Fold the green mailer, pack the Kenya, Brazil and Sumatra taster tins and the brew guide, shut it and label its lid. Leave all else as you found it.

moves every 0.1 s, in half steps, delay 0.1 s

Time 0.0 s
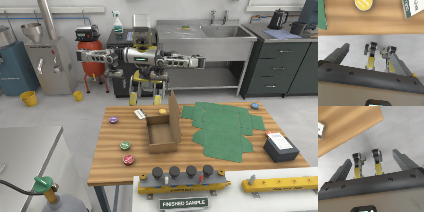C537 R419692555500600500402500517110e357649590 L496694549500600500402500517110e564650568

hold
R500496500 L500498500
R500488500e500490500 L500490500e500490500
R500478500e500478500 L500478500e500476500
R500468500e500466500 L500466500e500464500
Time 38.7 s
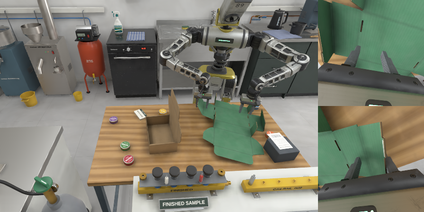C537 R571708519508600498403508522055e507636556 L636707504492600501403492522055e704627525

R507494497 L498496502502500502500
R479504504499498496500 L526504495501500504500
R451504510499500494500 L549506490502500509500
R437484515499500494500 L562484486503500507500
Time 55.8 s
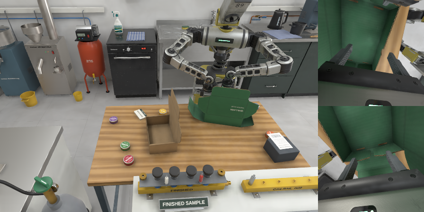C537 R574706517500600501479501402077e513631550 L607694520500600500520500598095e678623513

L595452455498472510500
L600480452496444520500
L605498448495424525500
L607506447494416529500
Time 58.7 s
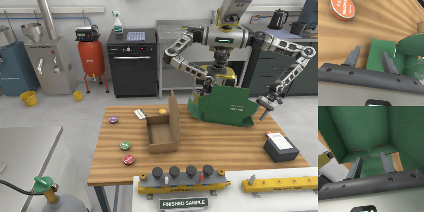C537 R574707516500600498480498402048e513631550 L650709494444570456418445517056e728628552

L449492508506500528500
L449496510505502517500
L449496510502502502500
L442500512500502492500
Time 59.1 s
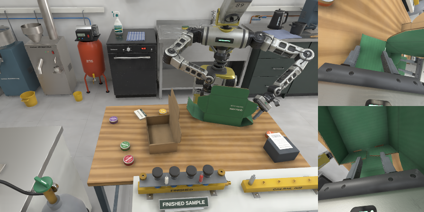C537 R574707516500600497479497402048e513631550 L641707496433561458428432515056e727633551

L447504511497500483500
L447508511496502481500
L449514512498502481500
R507518508507498497500 L452518512499502485500
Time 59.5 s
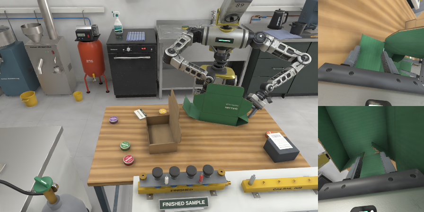C537 R573707516499600497479497402049e513631550 L633706497443569455419444517057e723640549

L456520513502502492500
L463530513503504495500
L469546512504504493500
L475560511503502486500
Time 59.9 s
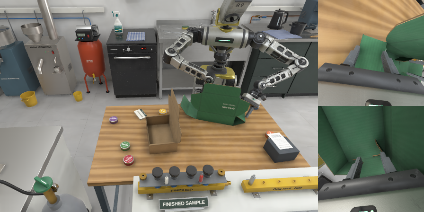C537 R572707516497600497477496403049e513631550 L629707497451573452413454519058e719644546

L485572511503500474500
R499504494502500500500 L499504494502500500500
hold
hold
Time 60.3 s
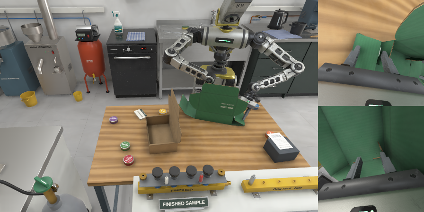C537 R572707515496600496477495403048e513631549 L628708496454573450412457519056e719645546

hold
hold
hold
hold
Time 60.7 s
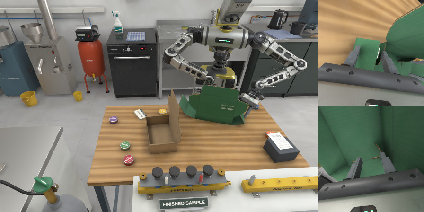C537 R572707515496600496477495403049e513631549 L628707497453573451412456519056e719645546

hold
L518468520501506496500
L532438541500516490500
L524440542499536475500
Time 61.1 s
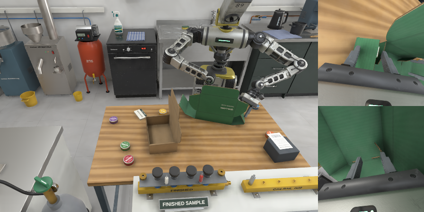C537 R572707515497600496477496403048e513631549 L630703499453574452412458522056e723639548

L502460529500554461500
L488472516502564453500
L483480513500568451500
L484486509500570453500e452482437
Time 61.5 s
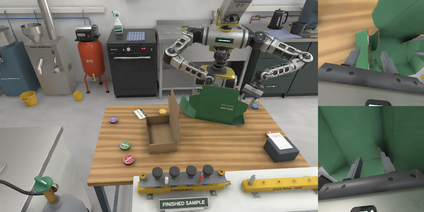C537 R572707515497600496477496403048e513631549 L631694505460587469419482556056e719633541

L482492506499570455500
L481498502498572459500
L479504502500574461500
L476512497499574465500
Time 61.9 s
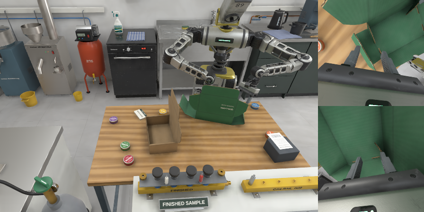C537 R572707515497600496477496403048e513630549 L627692507478596485456504590056e707630528

L473520494500576469500
L473526492499576473500
L475526491501572476500
L483516492501546486500
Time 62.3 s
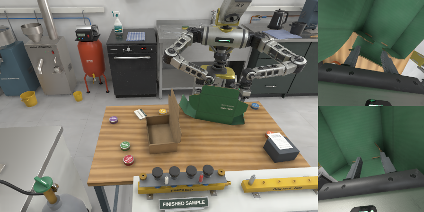C537 R572707515497600496477496403048e513630549 L621697505494600493512508599056e693631520

L495506497499518496500
hold
hold
L500506500500498500470
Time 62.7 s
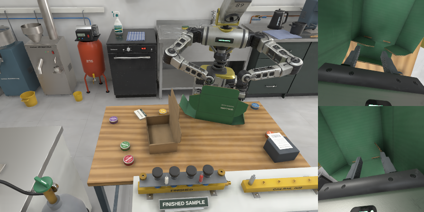C537 R572707515497600496477496403048e513630549 L620698505498600493526507596056e692631519

L500514502e496496497
L500524502e496504499
L500528498
L500532500
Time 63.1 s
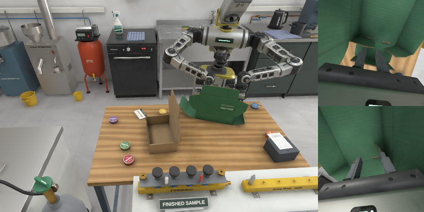C537 R572707515497600496477496403048e513630549 L620701505498600493525507596026e691632519

L500532500
L500526500
R503502507502500498500 L500520500
R511480525498500498500 L500516498
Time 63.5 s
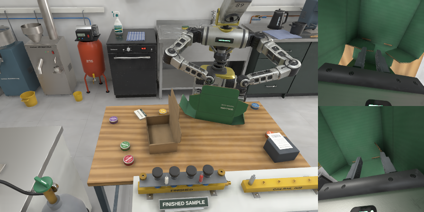C537 R573707516497600496477496403048e513631549 L620706505498600493525507596025e690634519

R522454543494500499500
R532452562487502501500
R540468574481504502500
R541490578477502503500
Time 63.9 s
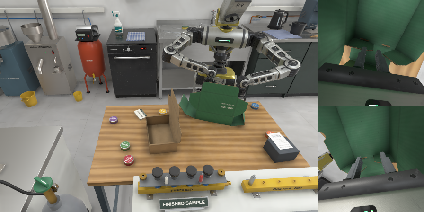C537 R578699526497599489476489404048e512628550 L620708505497600493526508596026e690635519

R538506580474502505500
R537516579472502506500
R533518574472500506500
R521512545483500505500
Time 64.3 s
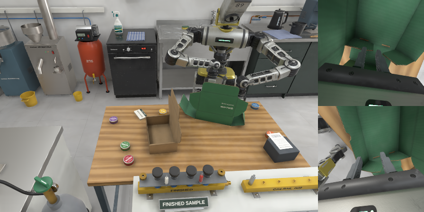C537 R586700543493595470476469408048e522635545 L620708505497600493526508596026e690635519

R509504516
R500502500
hold
hold
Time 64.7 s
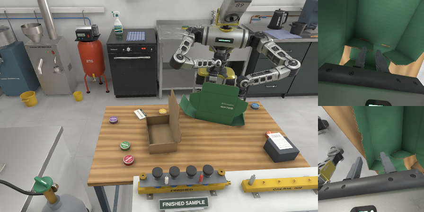C537 R588701547491593465477464410048e525637545 L620708505497600493526508596026e690635519

hold
R506512493489504504500e524508493
R510526490478508506500e545522489
R508538489476506507500
R500544490480502506500
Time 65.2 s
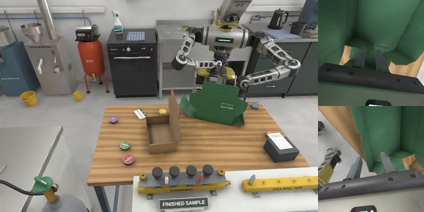C537 R589705546487589456475455415048e532641543 L620708505497600493526508596026e690635519

R495542485487500503500
R494538482491500502500
R495530485
R498520489498500500500
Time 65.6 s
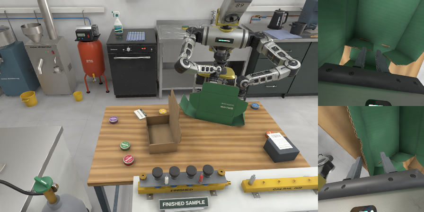C537 R588714543485584448476446419048e534645544 L620708505497600493526508596026e690635519

R497510493
hold
hold
hold
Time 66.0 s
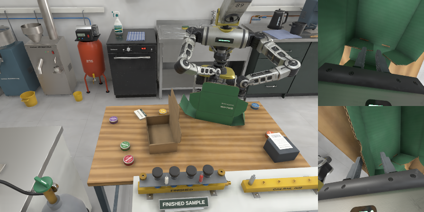C537 R588715542485584448476446420048e533645545 L620708505497600493526508596026e690635519

hold
hold
R502500498
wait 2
R500500500
hold
R500500500500500500460
R500500500500500500460
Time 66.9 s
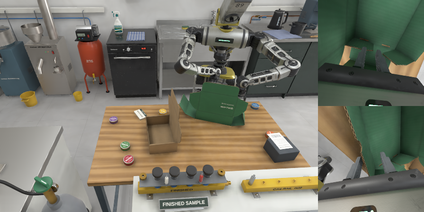C537 R588715542485584448476446420037e533645545 L620708505497600493526508596026e690635519

R500500500500500500463
hold
L502508500502500498500
L502506500511504496500
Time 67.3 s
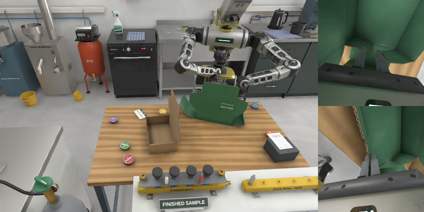C537 R588715542485584448476446420002e533645545 L620708505498600493526508596026e690635519

R499500496502500500500 L502504500520506494500
R497498493511500498500 L502504500524506493500
R498496491522500494500 L502506500524504493500
R496496489530502492500
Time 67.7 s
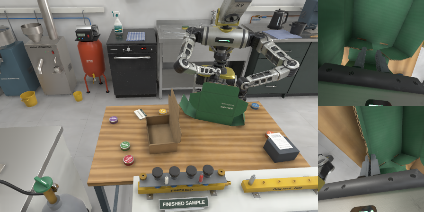C537 R588715541487588455475453415002e530643545 L620707505502600507529493595026e687634518

R497496487535502491500e460468504 L500508502507500497500
R495498487535502489500e464468505
R495498487535502489500
R495498487533502491500
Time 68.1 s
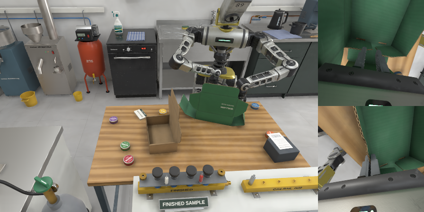C537 R587714539494598479472479406002e522637546 L620707505502600509529491595026e686634518

R497498487530502492500
R498500489526502493500
R498500491519502496500
R499500494511500498500
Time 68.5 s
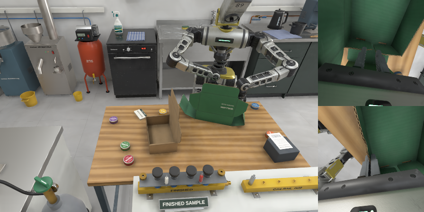C537 R587714537500600499472499404002e519635547 L620707505503600509529491595026e686634518

hold
hold
L505508513504500501528
L508508522502500500500
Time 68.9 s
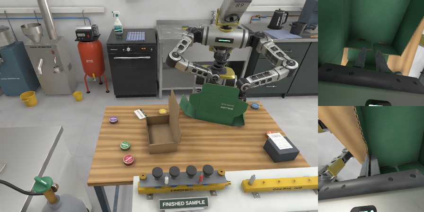C537 R586714537500600500471500404002e519635547 L620707506502600509529491595037e687634518

L509512516494498501500
L507518506489498502500
L507522506491500502500
L505526505494500501500
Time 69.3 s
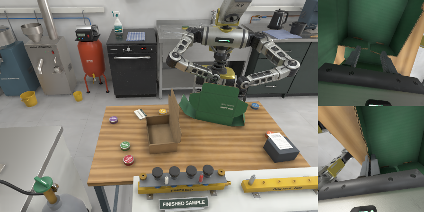C537 R587713536500600500471500404002e519635547 L620707507499600502528499596053e689634519

hold
L507528508
R500500502
L507528508500500500500
hold
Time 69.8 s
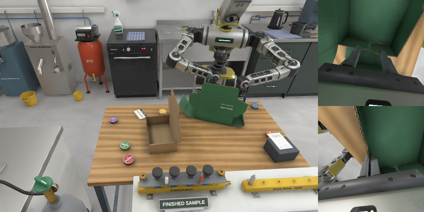C537 R587714536500600500471500404002e519635547 L620707507499600500528500596053e690635519

hold
R500500502500500500540
R498490502500500500540
R493446496498502500536
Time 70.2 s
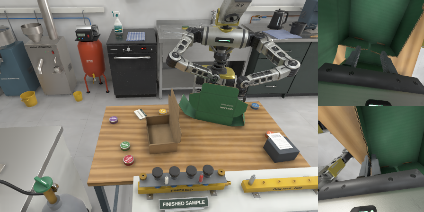C537 R586713537501600500470500405035e519635547 L620707507499600500528500596053e690635519

R482402490496510501500
R449392479487536501500e446430521
R417408475479562502500
R395432474474578497500
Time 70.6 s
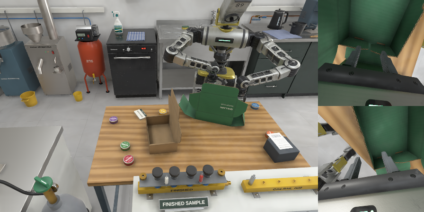C537 R579695534500600493454494411056e508622552 L620707507499600500528500596053e690635519

R386454478474584488500
R379482483476586479500
R374504488476584470500
R373516492474582468500
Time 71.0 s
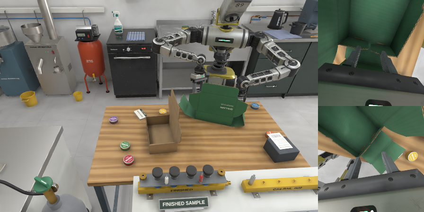C537 R554687530501597475410490457056e487622578 L620707507499600500528500596053e690635519

R371516493474582468500
R371514493474582466500
R376512495476578468500
R421508498486548481500
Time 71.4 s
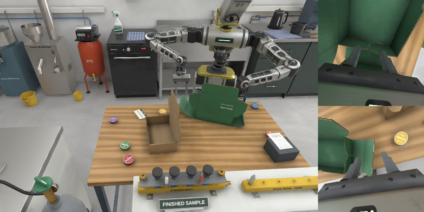C537 R527690529503589455402511516056e480622609 L620707507499600500528500596053e690635519

R470502498495518495500
hold
hold
R502502498
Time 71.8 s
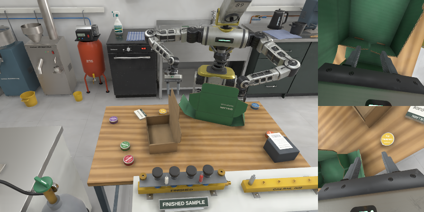C537 R520690529501587451406518530056e480621612 L620707507499600500528500596053e690635519

hold
R498522500496500499500 L505528505
R491556502486502497500 L504528503
R491576504484504497500 L504528501
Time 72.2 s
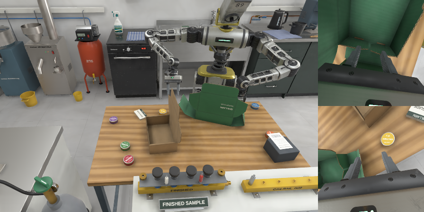C537 R519696529501585447406520529056e480622613 L620707507499600500528500596053e689635519

R500576502489502494500
R516570493493500492500e502524470
R529566488497500495500e506532454
R544542483497500493500e505528456
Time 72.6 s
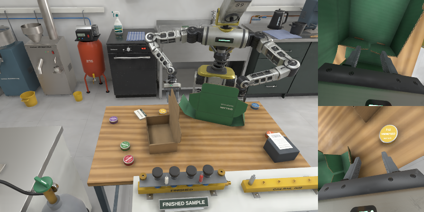C537 R522711529504581442408525529056e481628607 L620707507499600501528500596053e689635519

R559504482497500487500
R570470476495500483500
R579454474494500478500
R581454472492500478500
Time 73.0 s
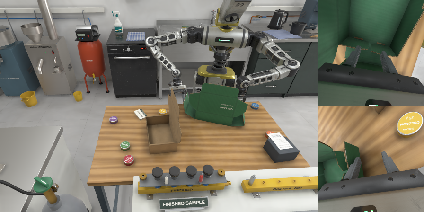C537 R536707524514578439411537528056e482631601 L620707507499600501528500596053e689635519

R583466473492500478500
R566480477495500483500
R533492487
hold
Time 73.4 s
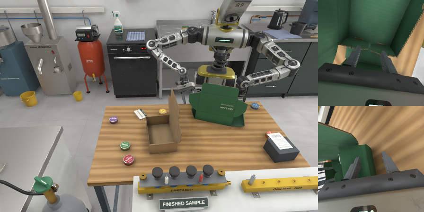C537 R549702520522573436417548526056e483634595 L620707507499600500528500596053e689635519

hold
hold
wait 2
R498504498
hold
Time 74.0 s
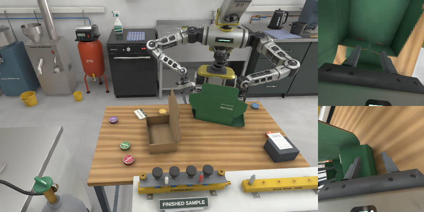C537 R549702520522573436417548526056e483634596 L620707507499600500528500596053e689635519

R499504496
hold
hold
R530506486500500498500e510512470
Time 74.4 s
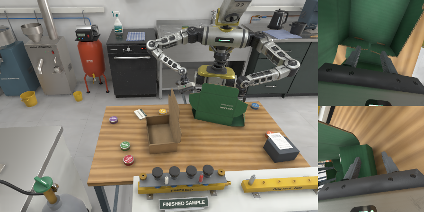C537 R549702520522573436417548526056e483634596 L620707507499600500528500596053e689635519

R558510477499500496500e521528449
R562514478
R546514483
R538516485
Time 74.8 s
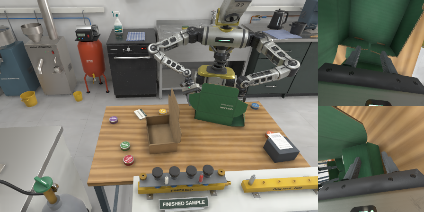C537 R559704517523572435417550526056e488640586 L620707507499600500528500596053e689635519

R538516485
R526526491
R511536494502500500500
R505542497505500507500
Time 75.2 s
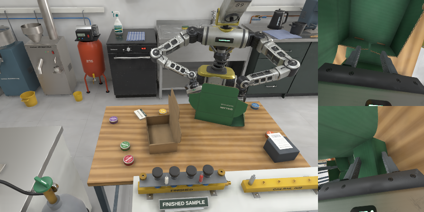C537 R565707515524572435418550526056e492646582 L620707507499600500528500596053e689635519

R505544497505500515500e520516472
R505540497507498524500
R505532495511498527500
R503522495508500518500
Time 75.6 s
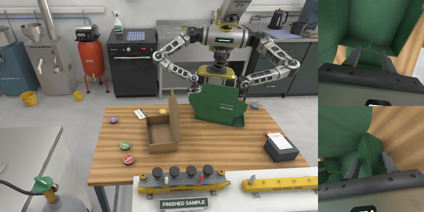C537 R566715515514577438412538527057e497648575 L620707507499600500528500596053e689635519

R503512496503500507497
R501506496500500500509
R501504496500498498490
hold
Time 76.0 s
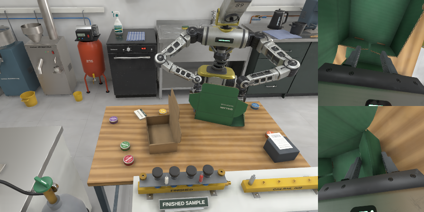C537 R566716515509579439410532529055e498649574 L620707507499600500528500596053e689635519

R507500495501498496508
hold
hold
hold
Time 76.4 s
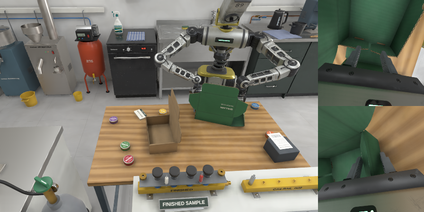C537 R565717515509580440410532529047e498649574 L620707507499600500528500596053e690635519

hold
hold
R492506498506500520460
R481508502512500539490
